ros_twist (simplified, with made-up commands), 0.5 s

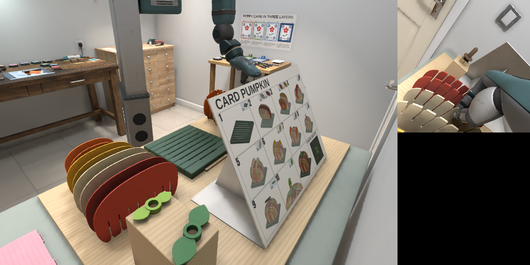R 257 -471 982, 2 -6 -100, 36 -93 6, 0, tips 15 39 124, 17 51 126, 6 44 71. Base. Camera -215 -1119 1246, 34 81 -47, 92 -39 1

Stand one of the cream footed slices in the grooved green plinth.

twist: {linear: {x: -0.001, y: 0.001, z: 0.141}, angular: {x: 0.00, y: 0.00, z: 0.00}}
gripper: {position: 0.000}
thumb: {thumb_x: 0.000, thumb_y: 0.000, thumb_z: 0.000}
index: {index_x: 0.000, index_y: 0.000, index_z: 0.000}
middle: {middle_x: 0.000, middle_y: 0.000, middle_z: -0.003}
cmd_vel: {linear: {x: 0.000, y: 0.000}, angular: {z: 0.000}}
